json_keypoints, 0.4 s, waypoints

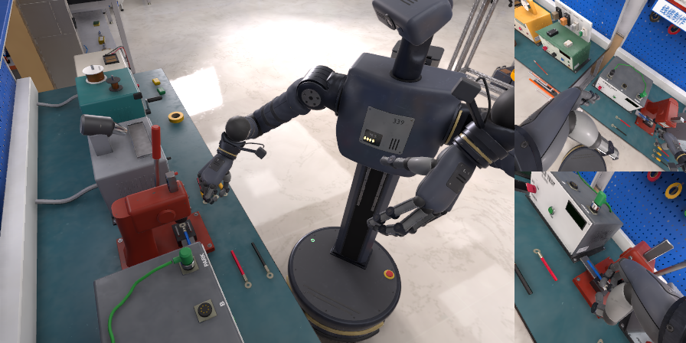R 423 -372 146, 11 -1 -99, 98 -16 11, 4, tips 18 32 105, 19 59 106, 6 43 73, -10 40 65, -21 39 58. L 503 57 478, -15 -73 -66, -89 -18 41, 96, tips 15 12 123, 21 -106 124, 4 -106 125, -13 -107 122, -28 -104 102. Camera 952 72 893, -63 -37 -68, -50 87 0
{"right": {"points": [409.8, -370.9, 265.6, 411.1, -369.5, 145.0, 434.8, -373.5, 147.6], "thumb": [17.6, 32.1, 104.9], "index": [18.6, 58.9, 106.4], "middle": [6.2, 43.5, 72.9], "ring": [-10.0, 40.2, 64.9], "little": [-21.4, 39.4, 58.4]}, "left": {"points": [521.6, 145.3, 557.6, 451.3, 46.5, 502.3, 554.8, 67.8, 454.4], "thumb": [15.0, 12.0, 123.1], "index": [21.1, -105.6, 124.2], "middle": [4.0, -106.2, 125.3], "ring": [-12.6, -106.9, 121.5], "little": [-28.2, -104.4, 102.2]}}

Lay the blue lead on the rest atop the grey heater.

{"right": {"points": [489.2, -316.8, 208.0, 470.6, -339.2, 90.9, 493.8, -351.8, 92.6], "thumb": [17.5, 31.8, 106.4], "index": [18.1, 61.9, 107.5], "middle": [6.2, 43.5, 73.9], "ring": [-10.0, 40.2, 66.7], "little": [-21.1, 39.6, 59.5]}, "left": {"points": [522.4, 145.4, 557.2, 452.0, 46.6, 502.0, 555.4, 67.8, 454.0]}}
